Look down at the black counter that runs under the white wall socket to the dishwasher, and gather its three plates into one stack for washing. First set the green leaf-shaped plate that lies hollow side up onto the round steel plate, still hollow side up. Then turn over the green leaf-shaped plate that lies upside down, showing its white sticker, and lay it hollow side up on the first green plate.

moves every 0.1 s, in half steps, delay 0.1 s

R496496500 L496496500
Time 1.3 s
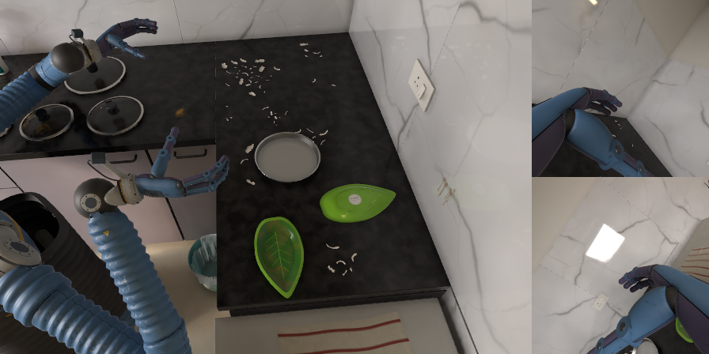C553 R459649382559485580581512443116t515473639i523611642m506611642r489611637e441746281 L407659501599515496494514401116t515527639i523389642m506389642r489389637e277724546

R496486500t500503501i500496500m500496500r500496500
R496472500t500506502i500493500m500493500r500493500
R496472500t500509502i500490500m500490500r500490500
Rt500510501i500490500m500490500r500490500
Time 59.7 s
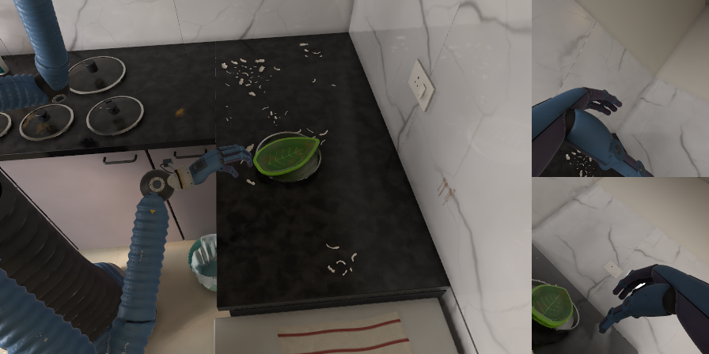C553 R475707413570564531559423526057t515509644i523581643m506582642r489583637e401742281 L407599501599515496494514401116t515527639i523389642m506389642r489388637e306705508

Rt500489498i500511500m500511500r500511500
Rt500489498i500511500m500511500r500511500
Rt500489499i499511500m500511500r501510500
Rt500490501i499510500m500511500r501510500
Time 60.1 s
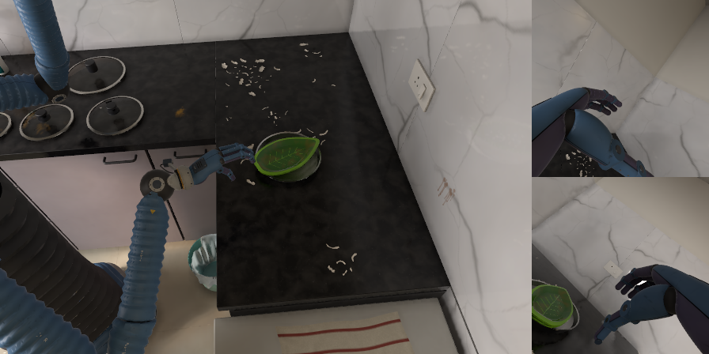C553 R475707413570564531559423526086t515495642i523595643m506596642r489597638e401742281 L407599501599515496494514401116t515527639i523389642m506389642r489388637e306705508

Rt500491500i500510500m500510500r500510500
Rt500490498i500510499m500509499r500510500
Rt500488496
Rt500488496m500503500
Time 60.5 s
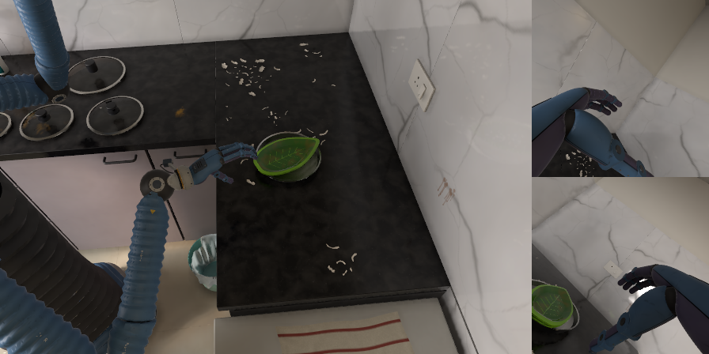C553 R475707413570564531559423526111t515483642i523609642m506609642r490610638e401742281 L407599501599515496494514401116t515527639i523389642m506389642r489388637e306705508

Ri500501500
hold
hold
hold
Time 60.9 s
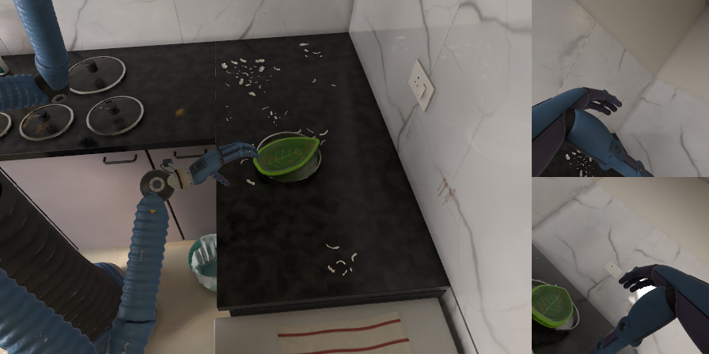C553 R475707413570564531559423526116t515473639i523611642m506611642r490612638e401742281 L407599501599515496494514401116t515527639i523389642m506389642r489388637e306705508

hold
hold
hold
hold
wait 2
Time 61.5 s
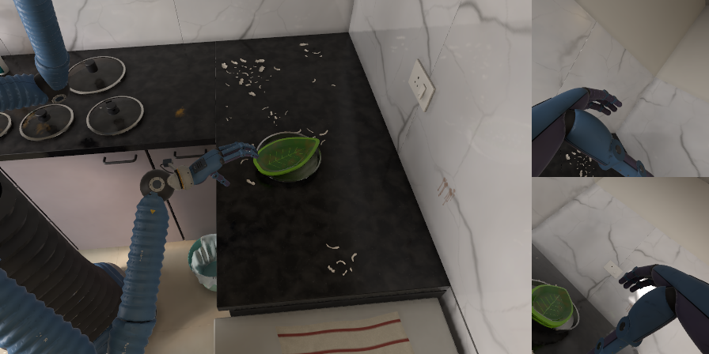C553 R475707413570564531559423526116t515473639i523611642m506611642r490612638e401742281 L407599501599515496494514401116t515527639i523389642m506389642r489388637e306705508

hold
hold
hold
hold
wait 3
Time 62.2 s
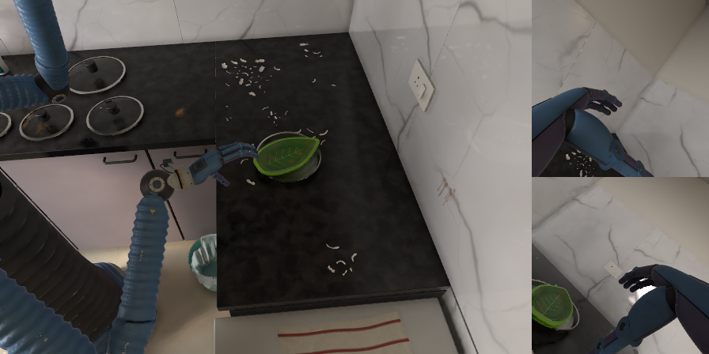C553 R475707413570564531559423526116t515473639i523611642m506611642r490612638e401742281 L407599501599515496494514401116t515527639i523389642m506389642r489388637e306705508

done
